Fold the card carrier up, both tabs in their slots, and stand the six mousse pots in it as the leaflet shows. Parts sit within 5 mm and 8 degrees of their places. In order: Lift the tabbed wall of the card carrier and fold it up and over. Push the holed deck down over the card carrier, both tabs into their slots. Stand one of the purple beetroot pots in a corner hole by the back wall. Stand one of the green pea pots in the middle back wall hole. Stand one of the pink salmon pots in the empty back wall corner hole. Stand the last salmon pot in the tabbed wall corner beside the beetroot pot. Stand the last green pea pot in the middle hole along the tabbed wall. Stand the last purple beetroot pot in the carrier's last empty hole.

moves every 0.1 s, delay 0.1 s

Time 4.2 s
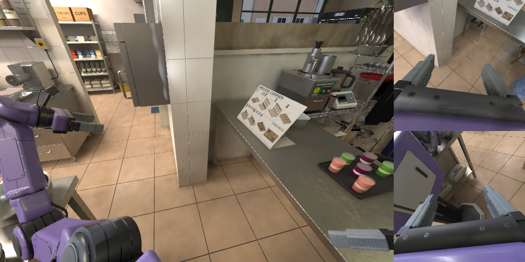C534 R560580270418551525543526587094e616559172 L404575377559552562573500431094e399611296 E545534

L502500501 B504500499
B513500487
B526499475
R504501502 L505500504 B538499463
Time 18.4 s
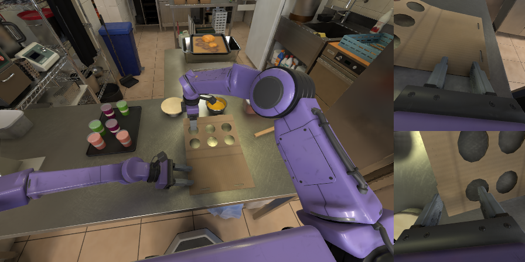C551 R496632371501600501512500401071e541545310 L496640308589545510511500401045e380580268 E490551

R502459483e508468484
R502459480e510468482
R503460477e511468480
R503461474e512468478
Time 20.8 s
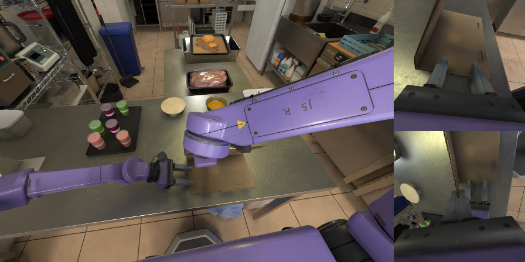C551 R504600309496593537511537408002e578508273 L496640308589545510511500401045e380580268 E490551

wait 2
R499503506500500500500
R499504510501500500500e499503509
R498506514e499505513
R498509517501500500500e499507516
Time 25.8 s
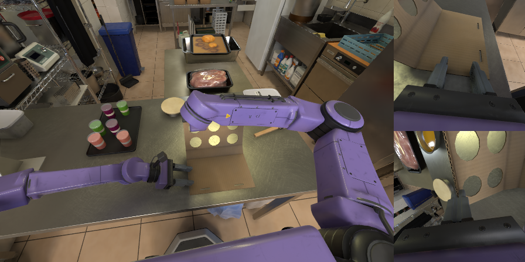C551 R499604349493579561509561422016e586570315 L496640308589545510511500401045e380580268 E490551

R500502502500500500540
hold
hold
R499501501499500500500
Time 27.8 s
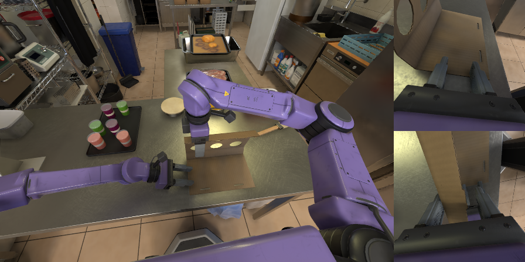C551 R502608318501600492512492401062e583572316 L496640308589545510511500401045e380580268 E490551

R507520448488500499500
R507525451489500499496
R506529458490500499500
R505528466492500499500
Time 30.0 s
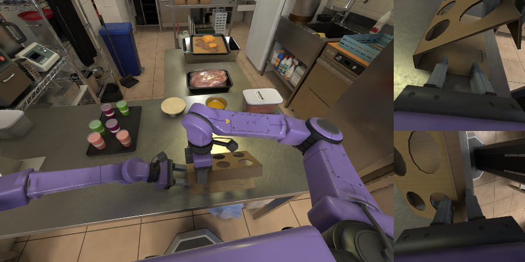C551 R505621299503596474511473404026e585585314 L496640308589545510511500401045e380580268 E490551

R500501503500500500490
R500500501500500500491
R500501501501499500491
R500500501501499500492
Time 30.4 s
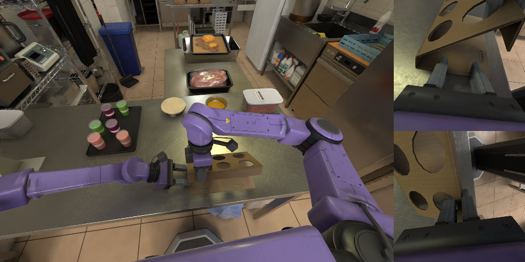C551 R505621299503596473511473404015e585585314 L496640308589545510511500401045e380580268 E490551

R500500501500499500492
R500500501500500500493
hold
hold
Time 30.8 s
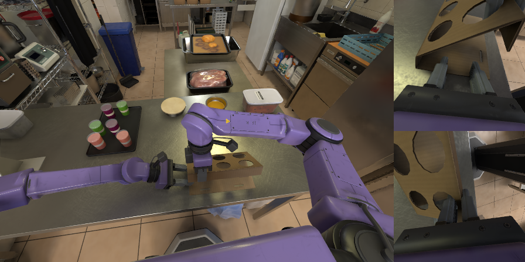C551 R505621299503597474511474404015e585585314 L496640308589545510511500401045e380580268 E490551

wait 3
R500513498505500501500
R501527495510500501500
R501540493516499502500e505519494
R501544496518499502500
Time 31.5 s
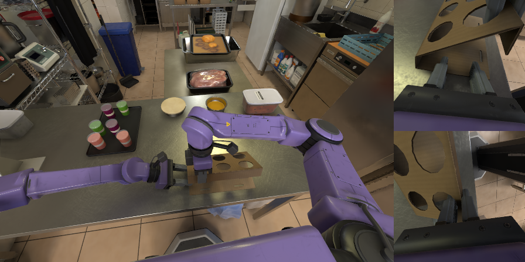C551 R505623298503598478511478403015e586586314 L496640308589545510511500401045e380580268 E490551

R500540500516499502500
R500533503513499502500
R500525504
R500519504
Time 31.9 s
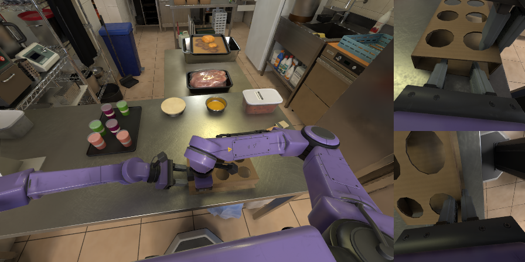C551 R505636296501600497511496401013e587592312 L496640308589545510511500401045e380580268 E490551

R500513506
R499509509
R499509511
R499509514
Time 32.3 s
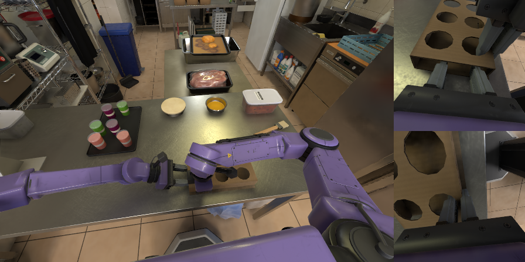C550 R505639297501600500512500401013e587593312 L496640308588546510511500401045e380580269 E490551

hold
hold
hold
hold
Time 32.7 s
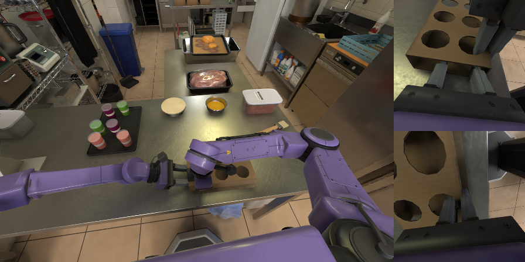C550 R505639298501600498512498401013e587593313 L496640308588546510511500401045e380580269 E490551

hold
R500508506
R500509504
R500508503 L499505503
R500506503 L498500502
L495498502
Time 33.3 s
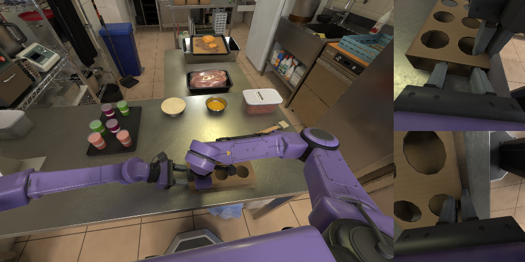C550 R505640298501600499512498401013e587593312 L496640308588546510511500401045e380580269 E490551

L490497501
L483495499e489492485
L478494498e488493481
L482495499
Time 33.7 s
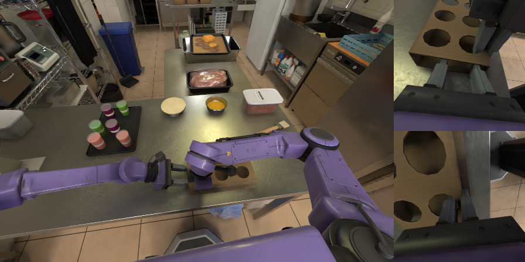C551 R505639298501600498512498401013e587593311 L494639307588547510511500401045e378577266 E490551

L489497500500500500500
hold
hold
hold
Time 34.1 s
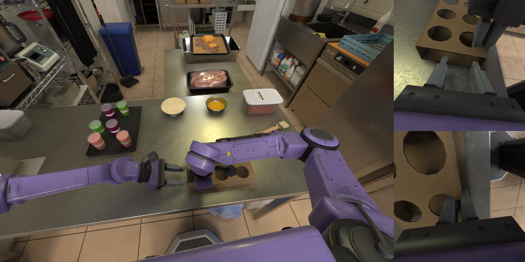C551 R505640298501600498512498401013e587593311 L489638306587547510512500401045e376576262 E490551

hold
hold
L500502502
hold
hold
L500501502
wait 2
R500506502501500500517 L491488500
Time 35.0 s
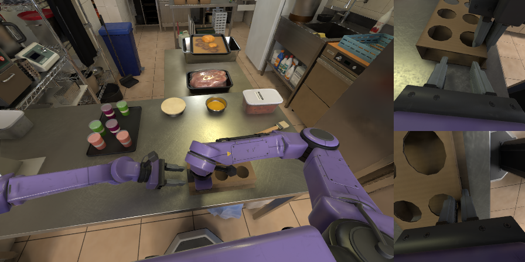C551 R505640298501600498512498401013e587593311 L489638307587547510511500401045e376577262 E490551

R500504502 L480474499
R500493501 L468457497
R499478500 L462448494
R499463503 L459443493
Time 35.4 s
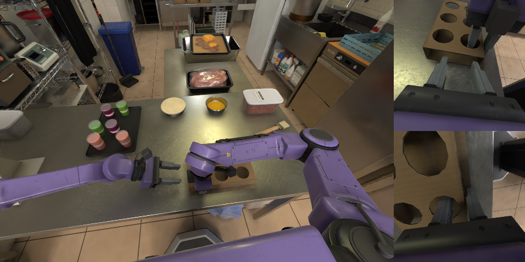C551 R505641297501600499512499401030e587593310 L484632306587548510512500401045e373573255 E490551

R499455508 L459443493
R499456513 L464451495
R499465514 L471461496
R499479510 L482476497
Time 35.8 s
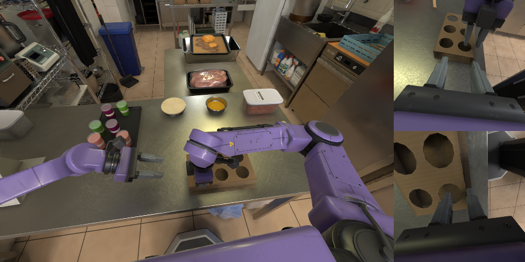C551 R505628300500600500512500401030e587586313 L471614305587548511512500401045e368570238 E490551

hold
hold
hold
hold
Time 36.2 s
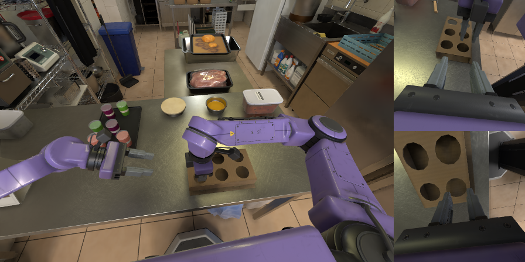C551 R505622302501600499512499401030e586583313 L466608304587547510512500401045e367570233 E490551

hold
L500500500
R500500499
R500500498 L500499500
R500499498
R500499498
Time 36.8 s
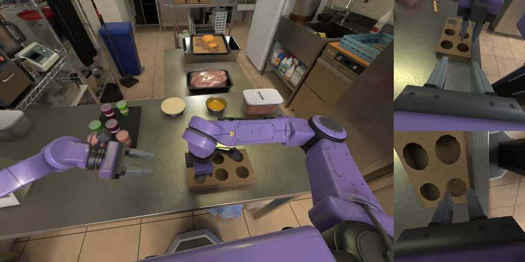C551 R505622302501600499512499401030e586583313 L466608304587547510512500401045e367570233 E490551

L500500499
hold
hold
R500484501 L493500509498491500525
R502469503501498500500 L485500520495481501500
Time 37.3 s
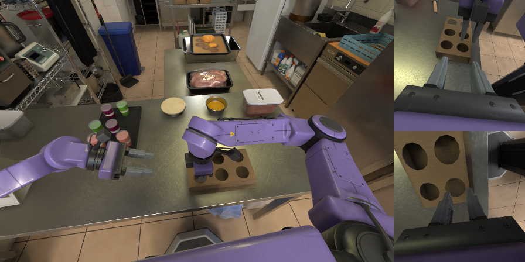C551 R505622302501600499512499401030e586583313 L466608304587547510512500401045e367570233 E490551

R516457510504489498500 L474500533491468502500
R534458517507478496500 L465501542488459502500
R553466525509468494500 L460500547487453502500
R564474530511462493500 L457500550487450503500
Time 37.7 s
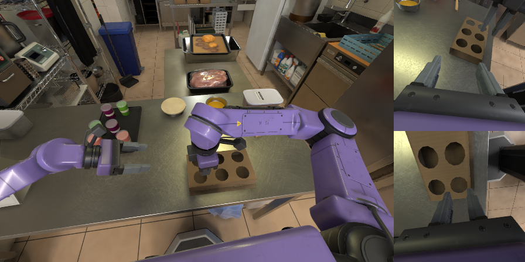C551 R509611304502600503521503402030e589575313 L460608312581551530538493408070e367571228 E490551

R570479536512459492500 L456500550486449503500
R572481539513457492500 L454500550487448503500
R575482540512457492500 L453500548487448503500
R578482538512457491500 L452500547487448503500
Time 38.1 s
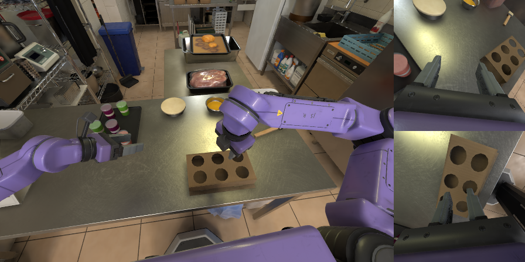C551 R529603315505598517561511422030e609565300 L446609328554561558581482444070e366570228 E490551

R583482534513457491500 L451500546487447503500
R586482530513457491500 L451499545486447504500
R588482523513457492500 L452500543486447504500
R586482515513457492500 L452499541486448504500
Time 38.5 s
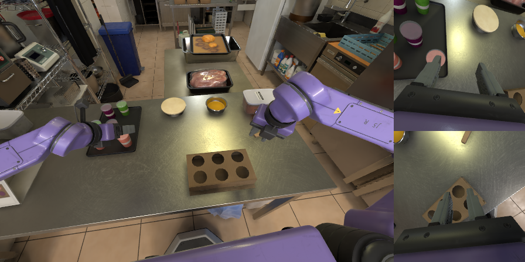C551 R555597326501595532591513461030e627567274 L430609343515572568598481499070e369561241 E490551

R581482505513457492500e513528411 L453500539486448504500
R571482498513459492500 L454500537486448504500
R555485493511465493500 L455503535486449504500
R538488493509473494500 L459507533487453504500
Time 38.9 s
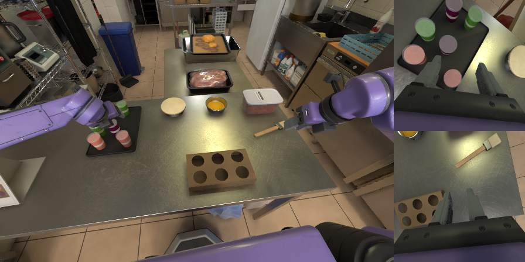C551 R581591329490590543599507509030e633576245 L415609356476582553583489555070e379550260 E490551

R521493495506484496500 L469518525491466503500
R510497498503492498500 L480526516495480502500
L490524507
hold
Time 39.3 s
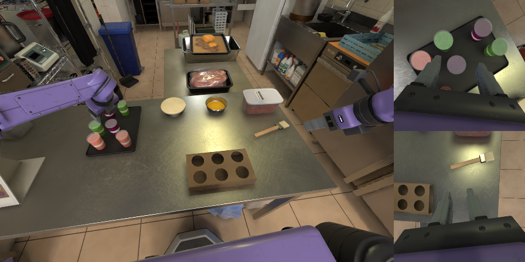C551 R591588327483586547594500533030e632580234 L403613365455585528552500585070e392549275 E490551

hold
L500501499500500500500
hold
L500501500
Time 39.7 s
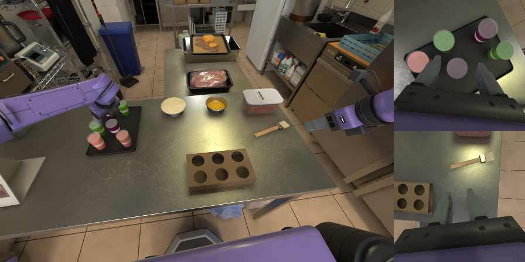C551 R591588327483586547594500533030e632580235 L403617365454585527550500586070e393550277 E490551

hold
R499499500
R499499500
hold
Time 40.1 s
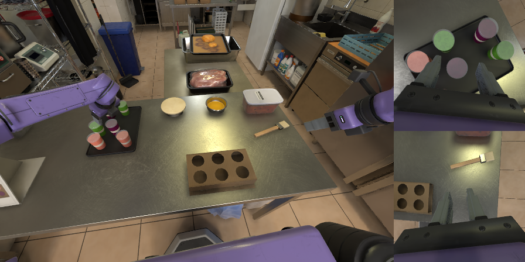C551 R591588327483586547594500533030e632580235 L403617365455585526550500586070e393551277 E490551

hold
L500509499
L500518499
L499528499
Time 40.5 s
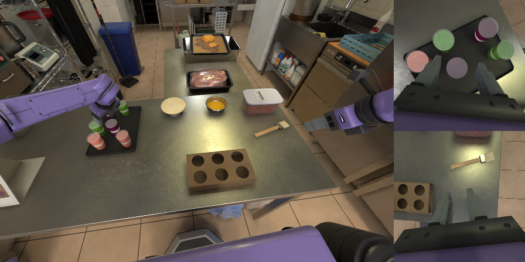C551 R591588328483586547594500533030e632580235 L403618365455585526550500586070e393551277 E490551

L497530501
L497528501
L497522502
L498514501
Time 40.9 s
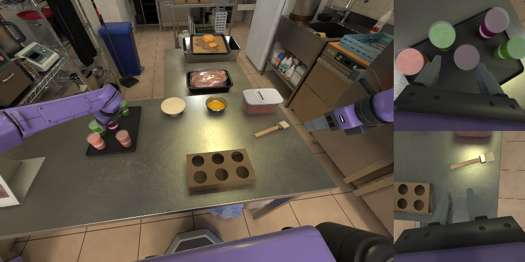C551 R591588328483586547594500533030e632580235 L402627365455585526550500586070e393555278 E490551

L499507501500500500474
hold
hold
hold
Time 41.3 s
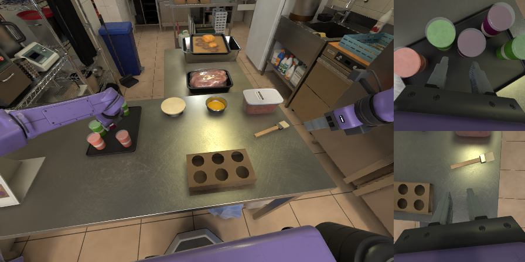C551 R591588328483586547594500533030e632580235 L402630366455585526550500586044e393557279 E490551

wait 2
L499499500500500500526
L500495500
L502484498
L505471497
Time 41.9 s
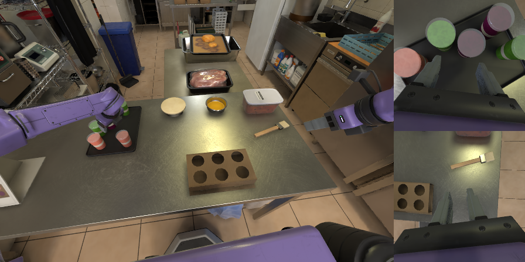C551 R591588328483586547594500533030e632580235 L401630366455585526550500586070e393556279 E490551

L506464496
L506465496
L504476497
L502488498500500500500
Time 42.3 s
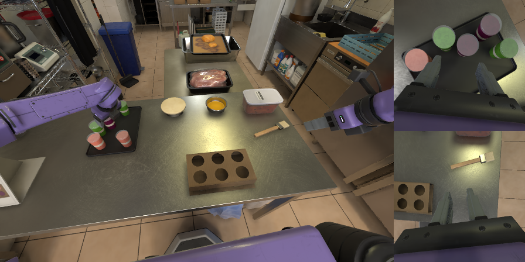C551 R591588328483586547594500533030e632580235 L403619365455585526550500586070e393552277 E490551

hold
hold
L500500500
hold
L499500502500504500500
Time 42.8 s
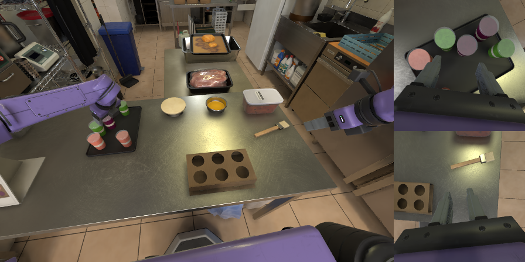C551 R591588328483586547594500533030e632580235 L404617364455585526550500586070e393550276 E490551

L496500504500511500500
L493500507500521500500
L491500509500529500500
L490499510501534500500
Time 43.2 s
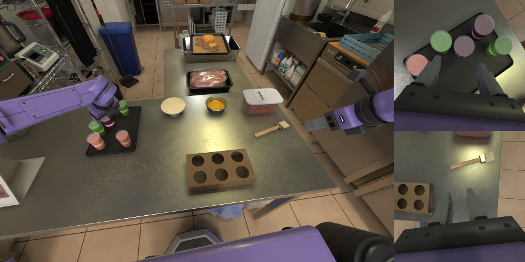C551 R591588327483587547594500533030e632580235 L402617366458585532561500579070e391551275 E490551

L489499510501536500500
L489499510501537500500
L489499510500537500500
L490500510500537500500
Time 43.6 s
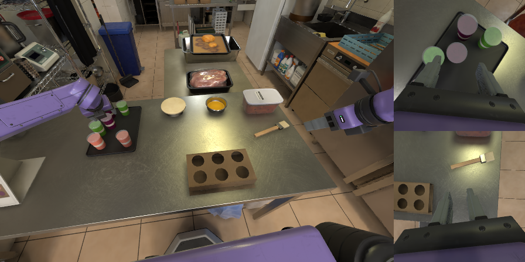C551 R591588328483586547594500533030e632580235 L399617369474585546587500548070e383554268 E490551

L490500509500537500500
L490500509501537500500
L490500508501537500500
L491499507501533500500
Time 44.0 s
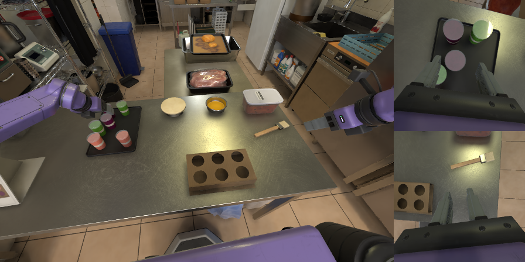C551 R591588328483586547594500533030e632580235 L396617372495585552600500509070e379558263 E490551

L492499505501527500500
L495499504501519500500
R500500500 L498500502
hold
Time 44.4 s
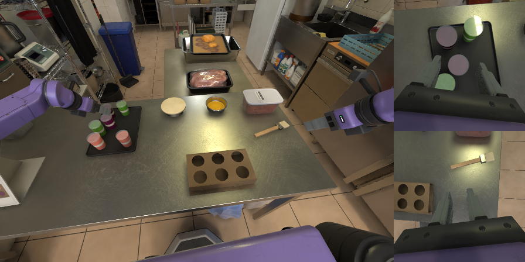C551 R591588328483586547594500533030e632580235 L394617374510585552598500480070e378561262 E490551

hold
hold
L501509502499500500500
L502518504
L503528506
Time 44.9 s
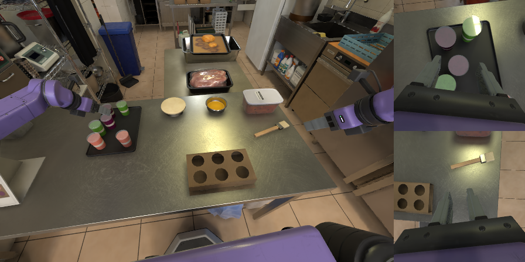C551 R591588328483586547594500533030e632580235 L394617374511585552598500478070e378562263 E490551

L502531507
L501529506
L501523504
L501514502
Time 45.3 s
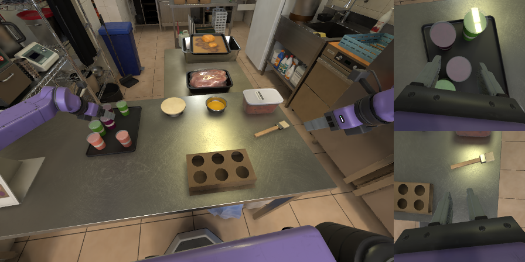C551 R591588328483587547594500533030e632580235 L394627376512585551597500478070e379565266 E490551

L501507501500500500474
hold
L500500500
hold
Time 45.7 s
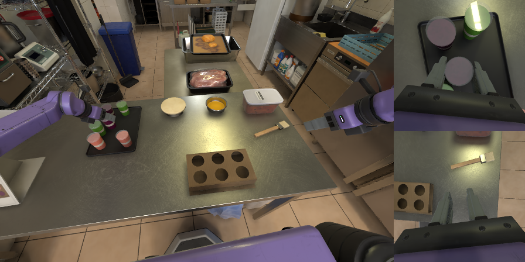C551 R591588328483586547594500533030e632580235 L395630377512585551597500478049e380566267 E490551

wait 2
L500487500
L500472500
L500449500
L504435497501501500500
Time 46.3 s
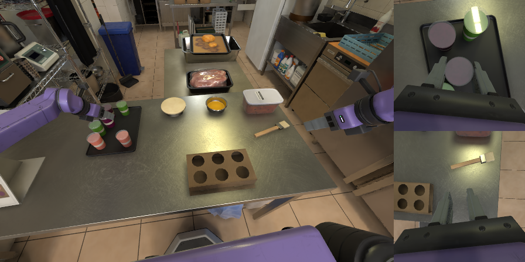C551 R591588327483587547594500533030e633580235 L395626377512585551597500478049e380565266 E490551

L520435490501502500500
L540446480500503500500
L560467471500504500500
L572484465500505500500
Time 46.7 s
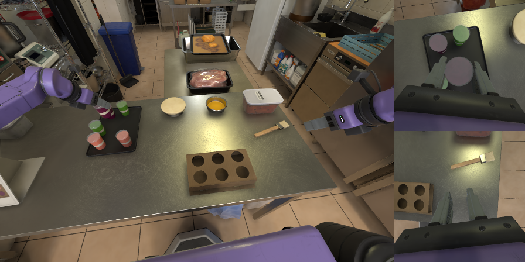C551 R591588328483587547594500533030e632580235 L402606373512585551597500476049e379558263 E490551

L578496461499506499500
L580501460499506499500
L580502459499506499500
L581502459500506500500
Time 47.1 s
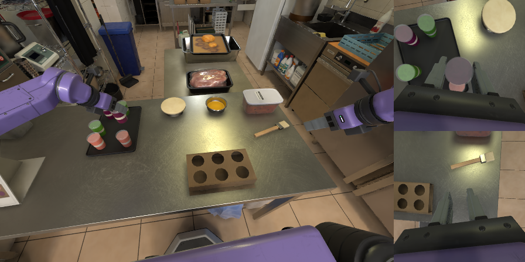C551 R591588328483587547594500533030e632580235 L426604361516585550596500470049e378554259 E490551

L581502459500506500500
L581501459500507500500
L581502460499507500500
L580501460499506500500e523487525
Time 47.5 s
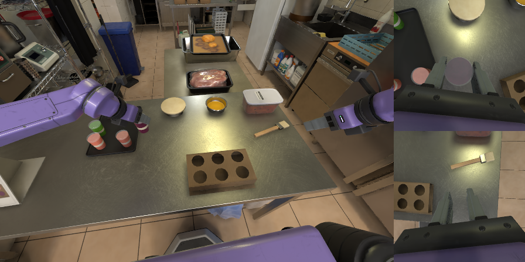C551 R591588328483587547594500533030e632580235 L452605348519585550593500464049e381549262 E490551

L580501460499506499500e530486529
L580501460500506499500e535486531
L580501460500506499500
L579503460500506500500
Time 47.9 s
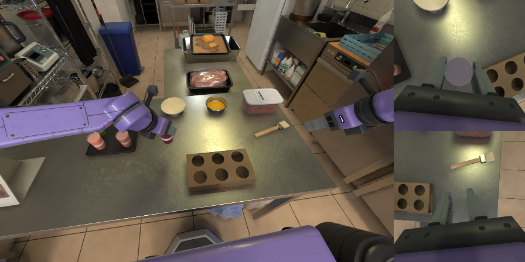C551 R591588328483587547594500533030e632580235 L477605336522585548591500458049e390545270 E490551

L572512463500506500500
L561523468500505500500
L540532479
L521533489500502499500
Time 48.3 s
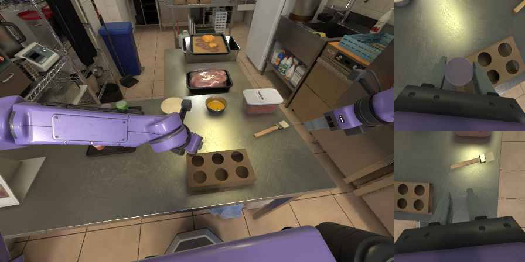C551 R591588328483587547594500533030e632580235 L500609324524585547588501453049e405541281 E490551

L506524497
L500514499
L499504500
hold
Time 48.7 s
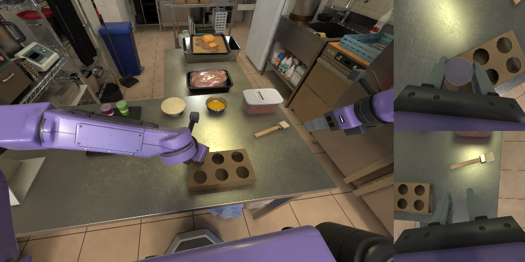C551 R591588327483587547594500533030e632580235 L503617322525585546588500452049e411543285 E490551

hold
hold
L500510501
L500521502
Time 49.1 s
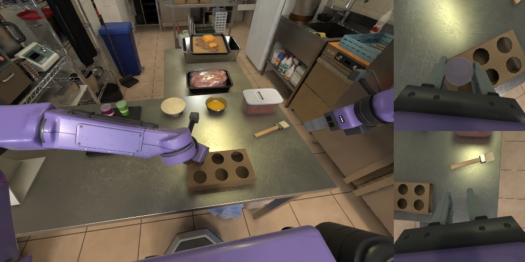C551 R591588328483586547594500533030e632580235 L503617322525585546588500452049e410544285 E490551

L500530501
L500532501
L500528500
L499522500
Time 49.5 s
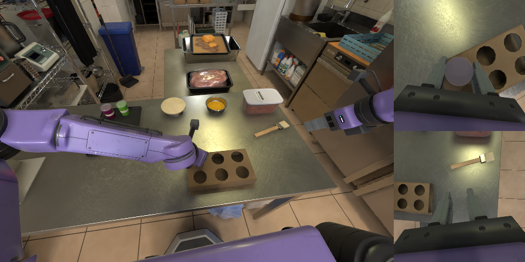C551 R591588328483586547594500533030e632580235 L503626323525585546588500452049e412547288 E490551

L499513499
L500506499
L500502499
hold
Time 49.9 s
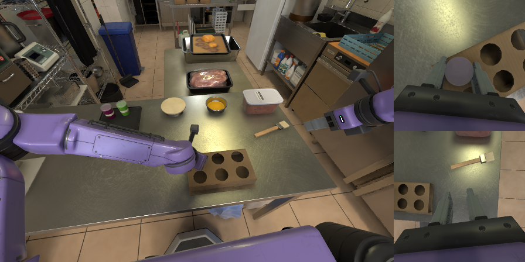C551 R591588328483586547594500533030e632580235 L503631323525585546588500452049e413550289 E490551

hold
L500500500500500500515
hold
hold
hold
